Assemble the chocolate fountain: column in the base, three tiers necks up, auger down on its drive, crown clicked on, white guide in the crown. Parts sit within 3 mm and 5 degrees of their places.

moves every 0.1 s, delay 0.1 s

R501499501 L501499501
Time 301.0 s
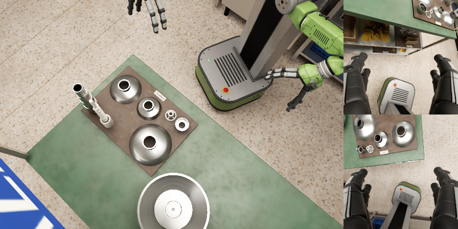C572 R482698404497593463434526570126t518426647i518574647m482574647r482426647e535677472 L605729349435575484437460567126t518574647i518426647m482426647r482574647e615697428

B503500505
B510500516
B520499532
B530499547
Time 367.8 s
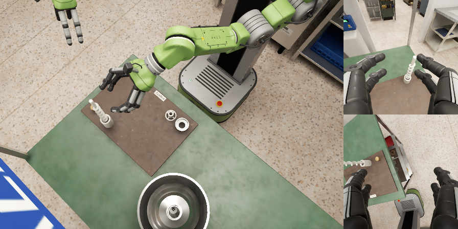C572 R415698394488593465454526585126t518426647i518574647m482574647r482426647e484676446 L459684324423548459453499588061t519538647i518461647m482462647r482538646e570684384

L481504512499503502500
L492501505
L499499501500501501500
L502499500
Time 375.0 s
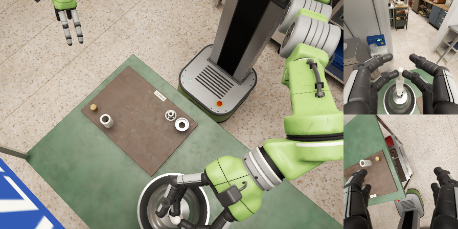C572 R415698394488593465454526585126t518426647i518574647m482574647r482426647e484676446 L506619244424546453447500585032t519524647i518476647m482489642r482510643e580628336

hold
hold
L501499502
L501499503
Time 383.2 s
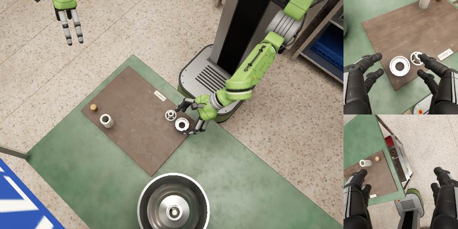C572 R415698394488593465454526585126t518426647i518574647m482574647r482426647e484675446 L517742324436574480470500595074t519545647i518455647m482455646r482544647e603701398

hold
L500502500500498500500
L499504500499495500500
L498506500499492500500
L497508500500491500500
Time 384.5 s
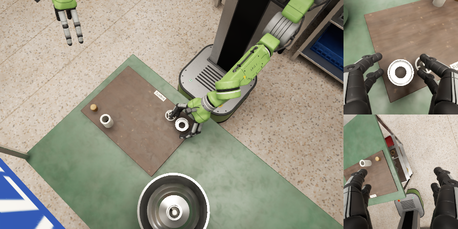C572 R415698394488593465454526585126t518426647i518574647m482574647r482426647e484675446 L513750322439574471457500590074t519545647i518455647m482455646r482544647e602703398

Lt500497500i500502500m500503500r500497500
L501498500t500492500i500508500m500509500r500492500
Lt500488500i500512500m500512500r500488500
Lt500488500i500512500m500512500r500488500
Lt500493500m500507500r500493500
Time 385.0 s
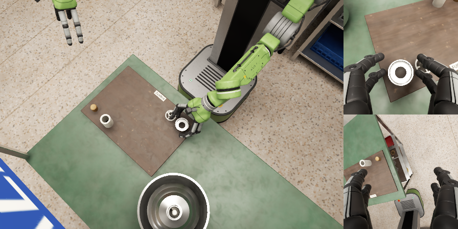C572 R415698394488593465454526585126t518426647i518574647m482574647r482426647e484675446 L513750321439574471457500590060t519537647i518462647m482463647r482538647e602703398

Lt500494499i500510498m500510498r500490498
Lt500486496i500521494m500523494r500476494
Lt500478492i500532487m500536486r500463486
Li500525489
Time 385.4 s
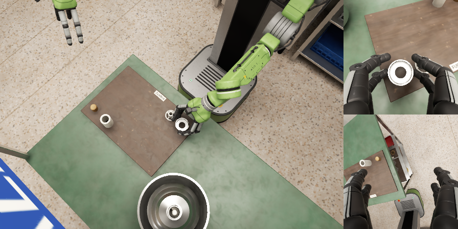C572 R415698394488593465454526585126t518426647i518574647m482574647r482426647e484675446 L513750322439574471457500590033t519526645i518476645m482468646r482533647e602703398

Lt500510504i500486505m500505500r500495500
Lm500506501r500494500
Li500479508m500507500r500493500
Lm500509499r500491499
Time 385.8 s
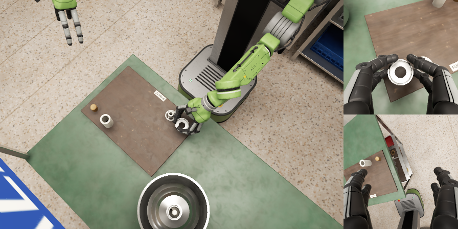C572 R415698394488593465454526585126t518426647i518574647m482574647r482426647e484675446 L513750321439574471457500590025t519523645i518482644m482467647r482533647e602703398

Lm500511499r500490499
Lm500512499r500489499
Lm500513498r500488498
Lm500513498r500487498
Lm500514497r500486497
Lm500515497r500485497
L501497501m500516496r500484496
L501488501m500517496r500483496
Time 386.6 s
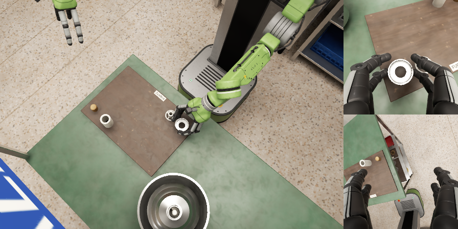C572 R415698394488593465454526585126t518426647i518574647m482574647r482426647e484675446 L513750322439574471457500590038t519527647i518473646m482468648r482532648e602703398

L501475499500499500500m500518496r500482496
L501461497m500519495r500481495
L500451494500498500500m500520495r500480495
L499448489500498500500m500521495r500479495
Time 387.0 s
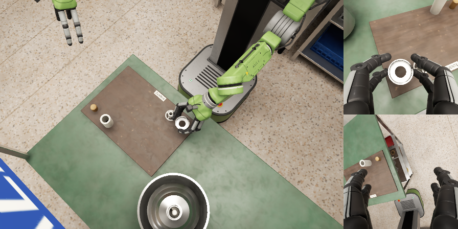C572 R415698394488593465454526585126t518426647i518574647m482574647r482426647e484675446 L513740321440574471456500590038t519527647i518473646m482468648r482532648e602701397

L499448484500497500500m500522494r500478494
L499450478500493500500
L498452473500490500500m500523493r500477493
L498454469500490500500m500524493r500476493
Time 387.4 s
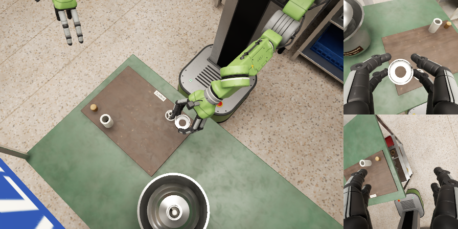C572 R415698394488593465454526585126t518426647i518574647m482574647r482426647e484675446 L512719314442574467451500587038t519527647i518473646m482468648r482532647e597694391

L498456467500490500500m500525493r500475493
L498457466500491500500m500526492r500474492
L498458465499491500500r500473492
L498459464499491500500m500527491
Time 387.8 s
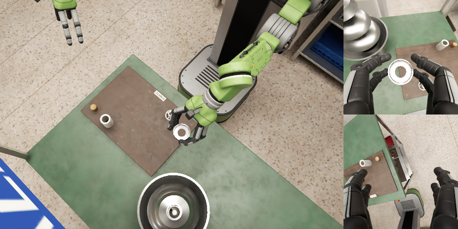C572 R415698394488593465454526585126t518426647i518574647m482574647r482426647e484675446 L511700300447574459439499579038t519527647i518473646m482468647r482532647e589685380

L498461463500491500500m500528491r500472491
L498462461500491500500r500471491
L497463460499492500500m500529490r500470490
Re499498499 L497466459499493500500m500530490e481472467
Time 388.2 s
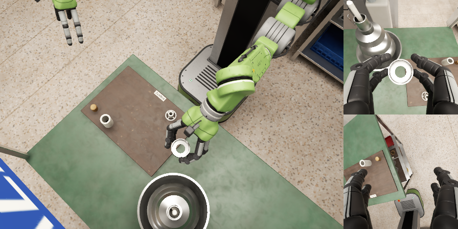C572 R415698394488593465454526585126t518426647i518574647m482574647r482426647e484675446 L509683283453575453429499570038t519527647i518473646m482468647r482532647e580672368

L497467457499493500500r500469489
L497469456499493501500m500531489r500468489
L497471455499493501500m500532489r500467489
L498474455499493500500m500533488r500467488
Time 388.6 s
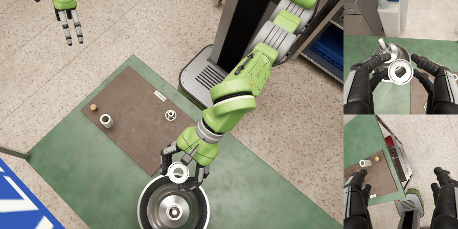C572 R415698394488593465454526585126t518426647i518574647m482574647r482426647e484675446 L507669265458575448422500563038t519527647i518473646m482469647r482532647e573658354

L497477457499494500500r500466488
L498486466499495501500m500534487r500465487
L499496476498496501500m500535487
L500508487r500464486
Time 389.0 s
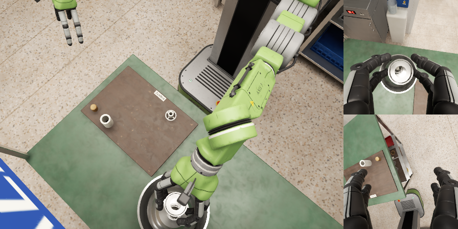C572 R415698393488593465454526585126t518426647i518574647m482574647r482426647e484675446 L506660246463575445417499555038t519527647i518473646m482469647r482532647e568641342

L500514495m500536486r500463486
L501511500r500462485
Lm500537485
Lm500538485r500461484
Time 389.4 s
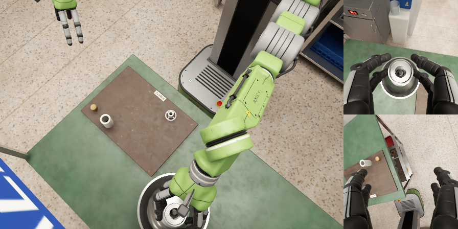C572 R415698394488593465454526585126t518426647i518574647m482574647r482426647e484675446 L506664242464574444416500554038t519527647i518473646m482469647r482532647e568642340

Lm500538484
Lm500539484r500460484
hold
L501500502m500540484r500459483
hold
L501499502m500540483
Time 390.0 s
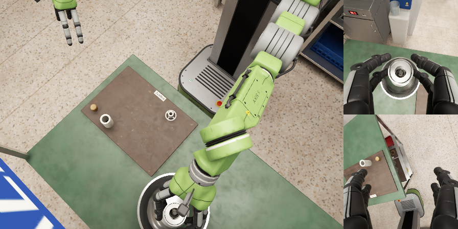C572 R415698394488593465454526585126t518426647i518574647m482574647r482426647e484675446 L505665242464574443416500554038t519527647i518473646m482469647r482531647e568642340

hold
hold
L502500502
L502506502
L502514502
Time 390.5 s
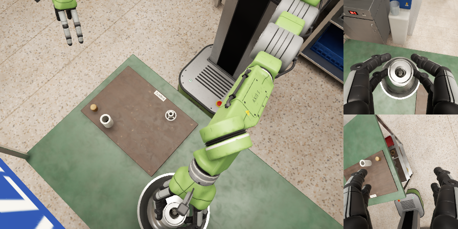C572 R415698394488593465454526585126t518426647i518574647m482574647r482426647e484675446 L505665243464574443416500554038t519527647i518473646m482469647r482531647e568642341

L501519501
L501520501
L501517502
L502512502
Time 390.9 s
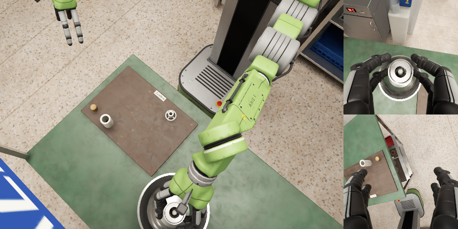C572 R415698394488593465454526585126t518426647i518574647m482574647r482426647e484675446 L505673243464574443416500554038t519527647i518473646m482469647r482531647e568647341

L502509502
L502507501
L501504501
hold
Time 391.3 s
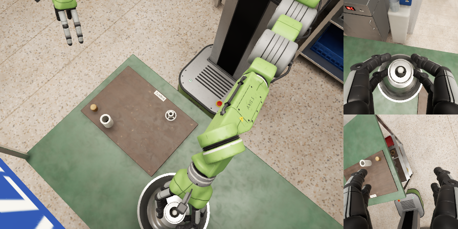C572 R415698394488593465454526585126t518426647i518574647m482574647r482426647e484675446 L506677243464574443416500554038t519527647i518473646m482469647r482531647e569650342

hold
hold
L501502502
L501506502
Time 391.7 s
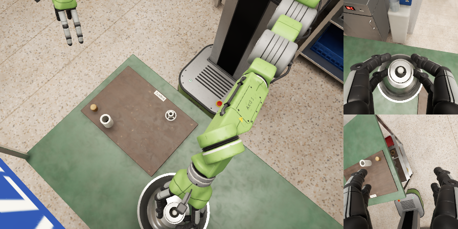C572 R415698394488593465454526585126t518426647i518574647m482574647r482426647e484675446 L505677243464574443416500554038t519527647i518473646m482469647r482531647e569651342

L501506502
L501505501
L501506502
L501508502
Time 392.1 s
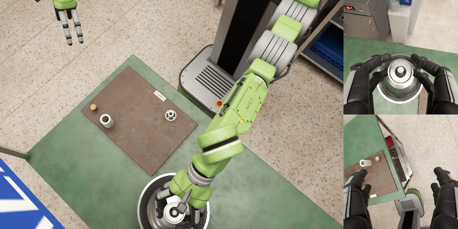C572 R415698394488593465454526585126t518426647i518574647m482574647r482426647e484675446 L505679243464574443416500554038t519527647i518473646m482469647r482531647e569652342

L501508501
hold
hold
hold
L501504502
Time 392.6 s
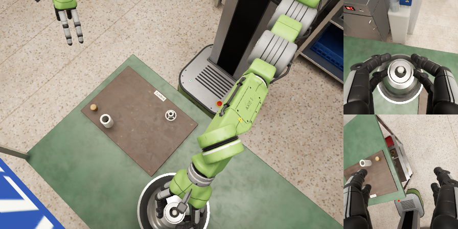C572 R415698394488593465454526585126t518426647i518574647m482574647r482426647e484675446 L505679243463573443416500554038t519527647i518473646m482469647r482531647e569652342

L501500502
L501498501
L501496501
L501495502
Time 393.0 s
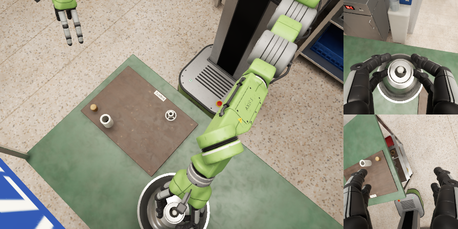C572 R415698393488593465454526585126t518426647i518574647m482574647r482426647e484675446 L505679243464574443416500554038t519527647i518473646m482469647r482531647e569651342

hold
hold
Lt500516500i500487501m500491500r500509500
Lm500485501r500514501
L502496502i500488500m500485501r500515501
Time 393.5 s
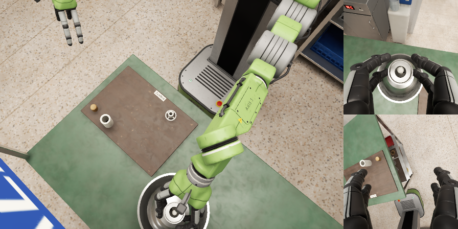C572 R415698393488593465454526585126t518426647i518574647m482574647r482426647e484675446 L505679243464574443416500554044t519531647i518471647m482468647r482532647e569651342

L502500502i500493500m500486500r500513500
Li500496499m500498499r500503499
Lm500503499r500498499
Lm500505499r500496499
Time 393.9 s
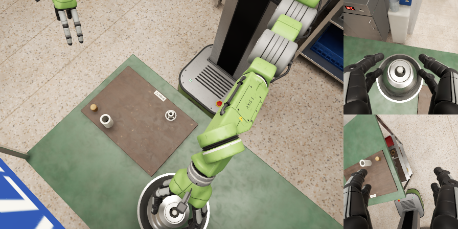C572 R415698394488593465454526585126t518426647i518574647m482574647r482426647e484675446 L505678243464574443416500554068t519543647i518459647m482452648r482547648e569651342

Li500499500
hold
hold
L507500511i500499500
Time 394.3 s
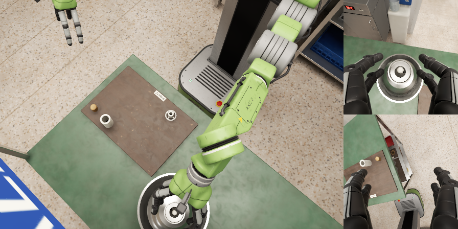C572 R415698394488593465454526585126t518426647i518574647m482574647r482426647e484675446 L505678243464574443416500554069t519543647i518457646m482457647r482543647e569651342

L513502523
L517506536500501500500
L518511545
L514519549500502499500
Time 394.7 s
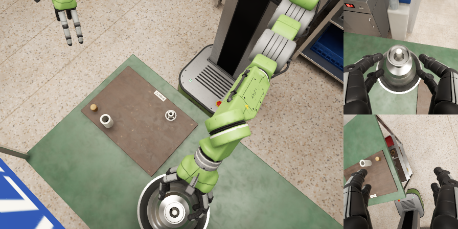C572 R415698393489593465454526585126t518426647i518574647m482574647r482426647e484675446 L510680254463574443416500555070t519543647i518457646m482457647r482543647e572659348

L508525548501504499500
L502530545501507500500
L498533543501509500500
L497535542501508499500
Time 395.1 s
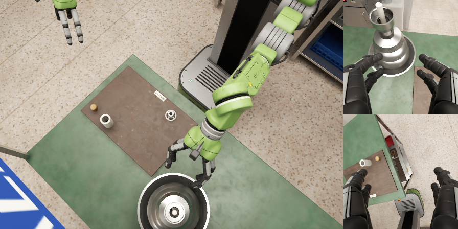C572 R415698394489593465454526585126t518426647i518574647m482574647r482426647e484675446 L513691274459573446420500560070t519543647i518457646m482457647r482543647e579673364

L496535543501507499500
L496536544501507500500
L495536545501507500500
L496535544501507500500
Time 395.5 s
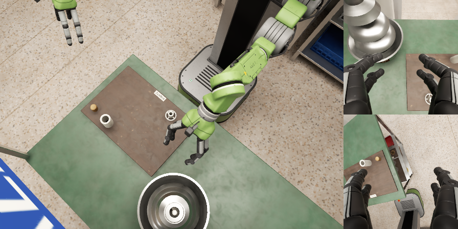C572 R415698394489593465454526585126t518426647i518574647m482574647r482426647e484675446 L511706292454574451427500568070t519543647i518457646m482457647r482543647e586684377

L496535543500506500500
L496535543500506500500
L496536543501507500500
L495535543501507500500
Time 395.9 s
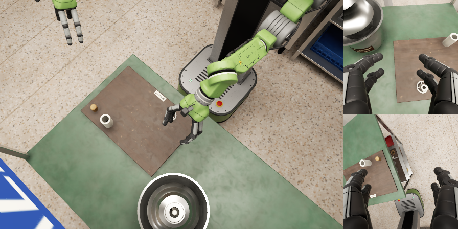C572 R415698394488593465454526585126t518426647i518574647m482574647r482426647e484675446 L509721310450574455434501575070t519543647i518457646m482457647r482543647e593692389

L496534542500506500500
L496533541500506500500
L497531538501506501500
L498524530501505501500
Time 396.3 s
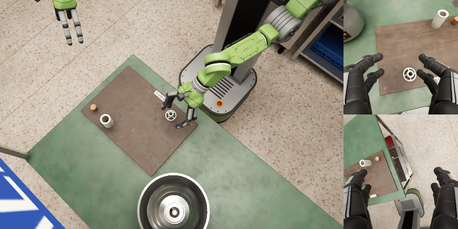C572 R415698394488593465454526585126t518426647i518574647m482574647r482426647e484675446 L506735328447574460441501581070t519543647i518457646m482457647r482543647e601697399

L499516520
L500508509500501500500
L500502503500501500500
hold
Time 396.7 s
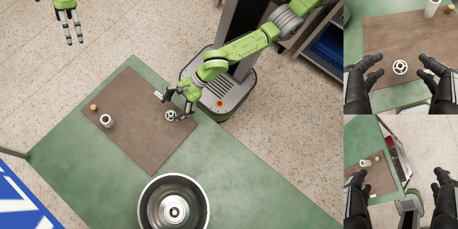C572 R415698394488593465454526585126t518426647i518574647m482574647r482426647e484675446 L506741336445574462443500582070t519543647i518457646m482457647r482543647e605699402

hold
hold
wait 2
L502500499
hold
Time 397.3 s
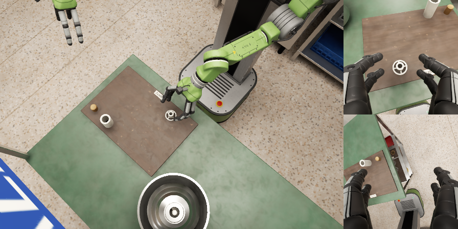C572 R415698394488593465454526585126t518426647i518574647m482574647r482426647e484675446 L506741335445574462444500583070t519543647i518457646m482457647r482543647e604699402

L501499500
hold
hold
L499505499t500494500i500506500m500506500r500494500
L496510497t500489500i500511500m500511500r500489500
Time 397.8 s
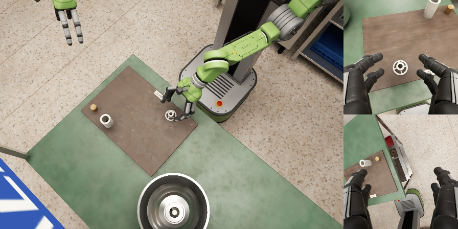C572 R415698394488593465454526585126t518426647i518574647m482574647r482426647e484675446 L506741335445574462444500583070t519543647i518457646m482457647r482543647e604699402

L495514495t500488500i500512500m500512500r500488500
L494515495t500497500i500505500m500505500r500495500
L495514496t500488497i500518496m500518496r500482496
L496508497t500497500i500503500m500503500r500497500
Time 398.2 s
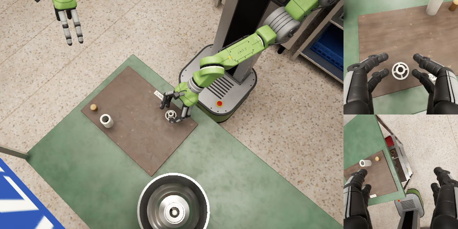C572 R415698394488593465454526585126t518426647i518574647m482574647r482426647e484675446 L503748333445575462444500583048t519532647i518468646m482468647r482532647e602700400

L499503499t500492498i500510498m500510498r500490498
Lt500503502i500495502m500495502r500505502
Lt500503501m500496501r500504501
hold
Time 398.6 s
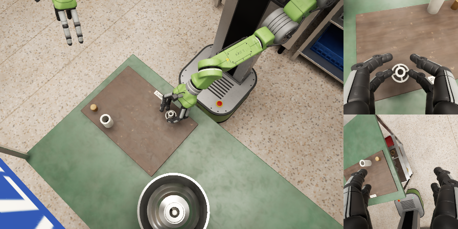C572 R415698394488593465454526585126t518426647i518574647m482574647r482426647e484675446 L502749333445574462444500583036t519526646i518475646m482475646r482525646e601701400

Lm500509500r500492500
Lm500515496r500486496
Lm500514496r500486496
Lm500514495r500486495
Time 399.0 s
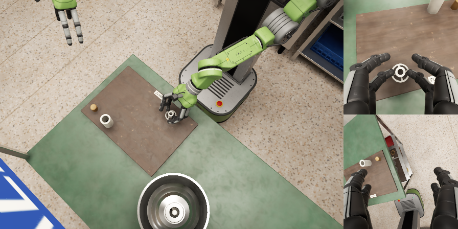C572 R415698394488593465454526585126t518426647i518574647m482574647r482426647e484675446 L502749333445574462444500583042t519529647i518471647m482482645r482518645e601701400

Lm500514494r500486494
hold
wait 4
L501489500500499500500
L501476500
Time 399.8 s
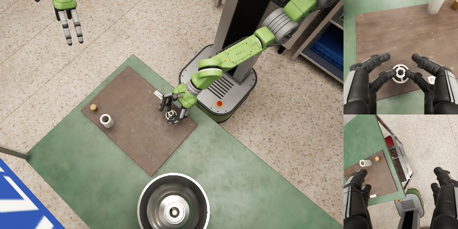C572 R415698394488593465454526585126t518426647i518574647m482574647r482426647e484675446 L502749333445575462444500583042t519529647i518471647m482484644r482516644e601701400

L501463498500499500500
L502455494500499500500
L502450488
L502450483500498500500
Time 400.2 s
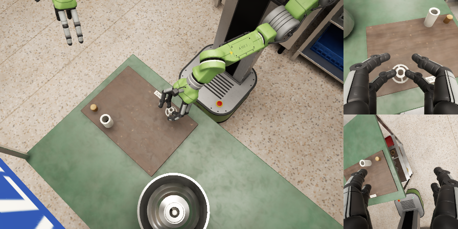C572 R415698394488593465454526585126t518426647i518574647m482574647r482426647e484675446 L502733331445574461442500582042t519529647i518471647m482484644r482516644e600698399

L502452477500496500500
L501454473500494500500
L502457469500493500500
L502459466500493500500
